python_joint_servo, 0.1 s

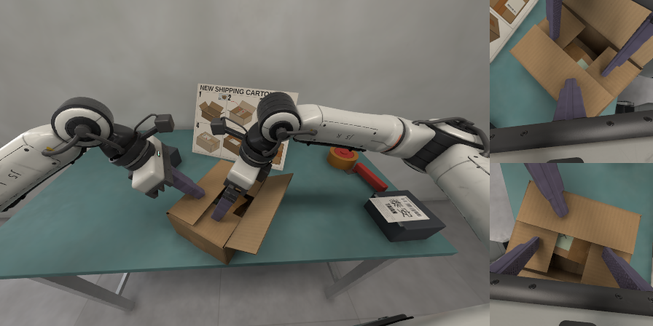R joints 85 37 -77 118 -98 80 24, 432 -39 931, 22 33 -92, 84 -55 0, 128. L joints 71 36 -59 110 -93 85 -10, 445 39 945, 9 -47 -88, -98 -19 0, 0. Torso joints 306. Base. Camera 152 -19 1284, 74 -17 -65, -22 -97 0
right.servo_j([1.485, 0.641, -1.344, 2.055, -1.713, 1.389, 0.418])
right.gripper.move(0.128)
left.servo_j([1.247, 0.629, -1.036, 1.917, -1.622, 1.482, -0.179])
left.gripper.move(0.000)
torso.move(0.306)
base.move(0.000, 0.000, 0.000)

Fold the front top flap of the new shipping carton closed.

right.servo_j([1.530, 0.654, -1.316, 2.058, -1.659, 1.416, 0.417])
right.gripper.move(0.088)
left.servo_j([1.228, 0.631, -1.045, 1.917, -1.628, 1.467, -0.187])
